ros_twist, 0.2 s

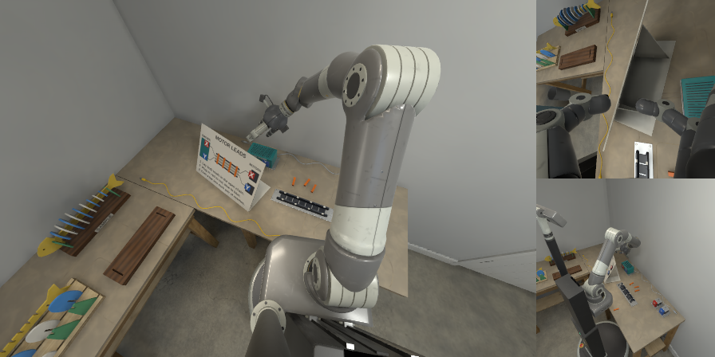R 559 313 1124, -20 70 -69, 85 -22 -47, 33, tips 0 -32 160, 30 121 160, 0 24 159, -30 121 160. Base. Camera 8 167 1693, 52 8 -85, 15 -99 0

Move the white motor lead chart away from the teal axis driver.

twist: {linear: {x: 0.030, y: 0.234, z: -0.021}, angular: {x: 0.32, y: -0.02, z: -0.76}}
gripper: {position: 0.032}
thumb: {thumb_x: 0.000, thumb_y: 0.000, thumb_z: 0.000}
index: {index_x: 0.000, index_y: 0.000, index_z: 0.000}
middle: {middle_x: 0.000, middle_y: 0.000, middle_z: 0.000}
ring: {ring_x: 0.000, ring_y: 0.000, ring_z: 0.000}
cmd_vel: {linear: {x: 0.000, y: 0.000}, angular: {z: 0.00}}
